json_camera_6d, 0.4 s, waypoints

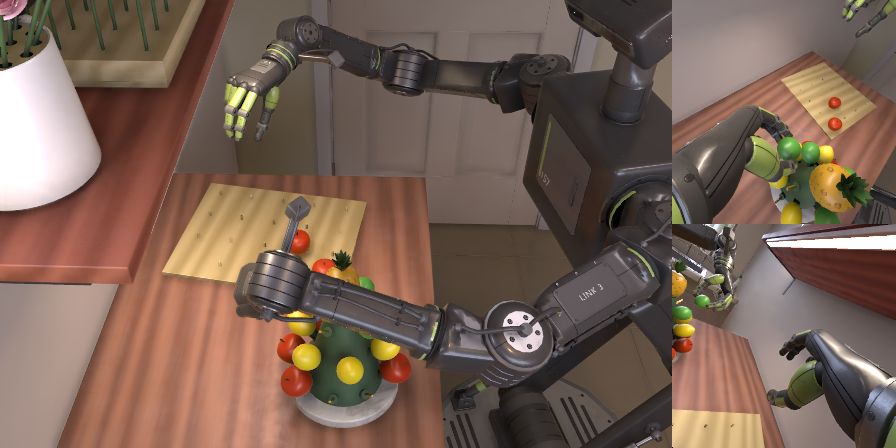R -158 -162 1276, -28 94 18, -43 4 -90, 58, tips 15 10 124, 23 83 126, 6 83 126, -10 41 66, -22 39 59. L -71 104 1074, 44 31 84, 86 12 -49, 29, tips 15 -21 124, 25 -65 126, 6 -65 125, -10 -43 56, -22 -42 51. Base. Camera 1015, -2 -75 -66
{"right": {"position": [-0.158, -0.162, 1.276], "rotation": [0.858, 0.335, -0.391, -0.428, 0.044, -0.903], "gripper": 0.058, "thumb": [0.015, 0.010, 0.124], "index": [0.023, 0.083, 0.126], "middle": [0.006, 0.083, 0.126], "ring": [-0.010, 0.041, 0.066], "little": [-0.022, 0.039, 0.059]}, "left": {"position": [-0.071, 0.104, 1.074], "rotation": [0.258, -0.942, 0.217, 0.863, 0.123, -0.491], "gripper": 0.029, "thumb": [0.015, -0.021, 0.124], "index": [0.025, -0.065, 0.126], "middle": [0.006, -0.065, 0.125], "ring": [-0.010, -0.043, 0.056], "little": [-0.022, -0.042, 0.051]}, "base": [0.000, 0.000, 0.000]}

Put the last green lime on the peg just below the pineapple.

{"right": {"position": [-0.158, -0.162, 1.275], "rotation": [0.858, 0.334, -0.391, -0.428, 0.044, -0.903], "gripper": 0.059, "thumb": [0.015, 0.010, 0.124], "index": [0.023, 0.083, 0.126], "middle": [0.006, 0.084, 0.126], "ring": [-0.010, 0.041, 0.065], "little": [-0.021, 0.039, 0.059]}, "left": {"position": [-0.054, 0.151, 1.026], "rotation": [0.109, -0.986, 0.126, 0.896, 0.042, -0.442], "gripper": 0.014, "thumb": [0.017, -0.041, 0.119], "index": [0.023, -0.054, 0.122], "middle": [0.006, -0.058, 0.122], "ring": [-0.010, -0.043, 0.056], "little": [-0.021, -0.041, 0.051]}, "base": [0.000, 0.000, 0.000]}
